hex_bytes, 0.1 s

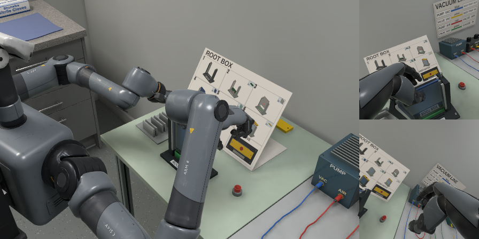R 130 628 753, 20 97 13, 83 -24 50, 54, tips 17 11 124, 27 81 125, 6 82 125, -13 40 66. L 23 750 974, 28 94 -21, -77 9 -63, 32, tips 17 -35 123, 27 -83 126, 6 -83 125, -14 -43 56. Base. Camera 943, 0 60 80, 100 0 0

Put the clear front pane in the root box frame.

8008008008008008006F68008008008008008008008008008008008007FF802807800800800B37800800800800800800800800800800800800800800800
